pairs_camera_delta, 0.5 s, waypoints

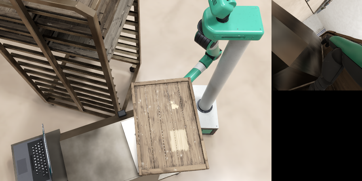R 238 167 1874, -74 36 -57, 60 74 -31, 119, tips 21 -45 130, 30 160 130, 5 161 132. Camera 2758, -4 -43 -90

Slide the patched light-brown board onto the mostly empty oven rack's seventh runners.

position x=-14 y=+4 z=-15 rotation rx=-0.1 ry=-0.2 rz=+0.2 grip=-1 thumb thumb_x=+0 thumb_y=+0 thumb_z=+0 index index_x=+0 index_y=+0 index_z=+0 middle middle_x=+0 middle_y=+0 middle_z=+0
